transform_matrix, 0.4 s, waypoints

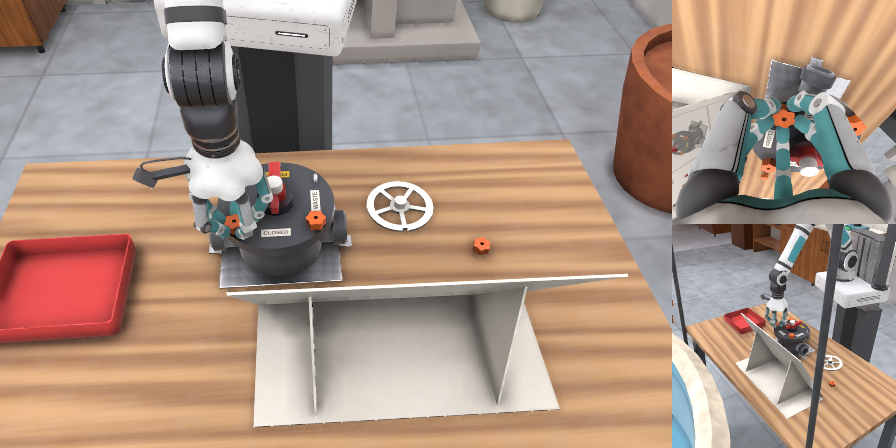R 488 112 129, 0 0 -100, -90 44 0, 25, tips 0 -20 146, 20 -7 147, 12 17 147, -14 16 147, -20 -6 147. Camera 969 345 724, -64 -11 -76, -17 99 1
matrix: -0.440 -0.898 -0.001 0.488 -0.898 0.440 -0.001 0.112 0.001 0.000 -1.000 0.129; gripper: 0.025; thumb: 0.000 -0.020 0.146; index: 0.020 -0.007 0.147; middle: 0.012 0.017 0.147; ring: -0.014 0.016 0.147; little: -0.020 -0.006 0.147

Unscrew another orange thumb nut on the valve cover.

matrix: -0.820 -0.572 0.002 0.488 -0.572 0.820 -0.001 0.112 -0.001 -0.002 -1.000 0.133; gripper: 0.036; thumb: 0.000 -0.027 0.146; index: 0.027 -0.009 0.146; middle: 0.016 0.023 0.146; ring: -0.016 0.020 0.146; little: -0.025 -0.008 0.146
